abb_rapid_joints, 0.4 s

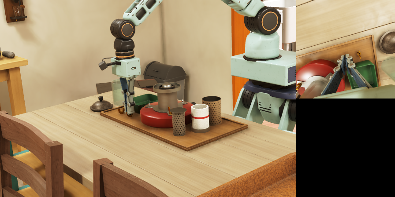R joints 18 47 9 81 -8 53 -6, 600 -122 40, 0 1 -100, -2 -100 -1, 3. Torso joints 348. Base. Camera 1494 1187 547, -57 -77 -29, -79 61 -7
MoveAbsJ [18.0,46.8,9.0,81.2,-7.7,52.5,-5.8], vmax, fine, tool0;
g_MoveTo 3.0;
Set_torso [348.2];
Set_base [0.0,0.0,0.0];

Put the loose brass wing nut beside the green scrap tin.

MoveAbsJ [18.0,47.0,9.0,81.2,-7.7,52.3,-5.7], vmax, fine, tool0;
g_MoveTo 18.0;
Set_base [-0.2,0.1,0.0];
